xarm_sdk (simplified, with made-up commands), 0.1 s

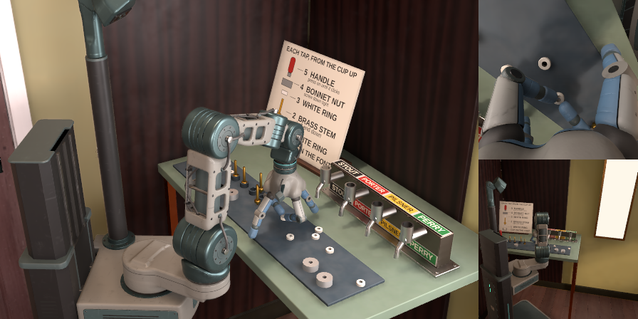R 391 172 23, 0 0 -100, -61 79 0, 11, tips 0 -15 127, 103 0 152, 0 15 127, -104 0 153. Base. Camera 382 -1356 1011, -6 88 -46, 100 6 -2
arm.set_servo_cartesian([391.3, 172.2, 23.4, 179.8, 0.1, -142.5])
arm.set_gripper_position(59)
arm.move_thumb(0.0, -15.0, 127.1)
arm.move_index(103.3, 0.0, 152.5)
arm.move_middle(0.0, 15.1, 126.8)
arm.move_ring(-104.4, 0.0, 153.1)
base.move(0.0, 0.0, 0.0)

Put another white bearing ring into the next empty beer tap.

arm.set_servo_cartesian([391.4, 172.4, 23.4, 179.8, 0.1, -142.5])
arm.set_gripper_position(0)
arm.move_thumb(0.0, -12.2, 125.0)
arm.move_index(98.3, 0.0, 155.5)
arm.move_middle(0.0, 11.0, 123.6)
arm.move_ring(-106.6, 0.0, 151.4)
